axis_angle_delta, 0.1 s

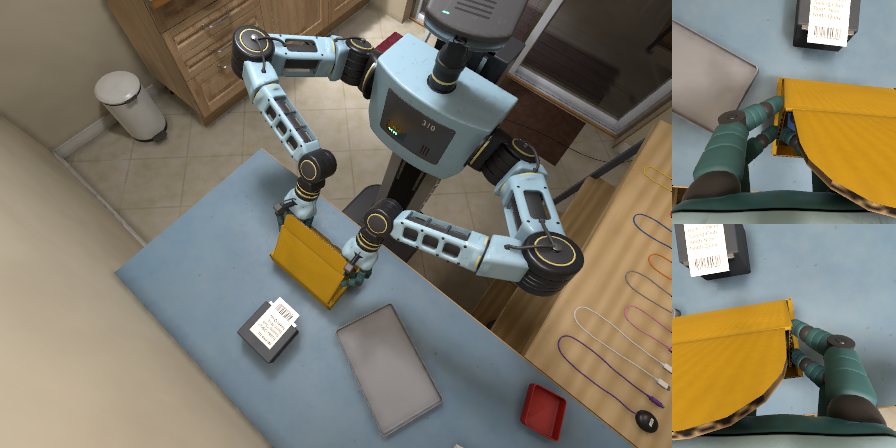R 489 -94 162, 50 -2 -86, -12 -99 -4, 0, tips 19 -1 127, 19 11 131, -19 13 130, -19 1 128. L 488 105 162, 51 2 -86, 10 -99 4, 0, tips 18 6 128, 19 -6 131, -19 -12 129, -19 0 127. Base. Camera 658 185 963, -30 -23 -93, -66 75 3

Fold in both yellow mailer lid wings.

right position: -1.7 0.1 -2.3; rotation: -0.05 -0.99 0.17 12.0; thumb: 0.0 1.6 -1.2; index: 0.0 -4.2 -3.2; middle: 0.0 -3.8 -2.7; ring: 0.0 3.0 -2.6
left position: -1.6 -0.1 -2.3; rotation: 0.04 -1.00 -0.09 11.4; thumb: 0.1 -1.8 -1.3; index: 0.0 3.9 -3.2; middle: 0.0 3.6 -2.5; ring: 0.0 -2.9 -2.5
base: 0.0 0.0 0.0
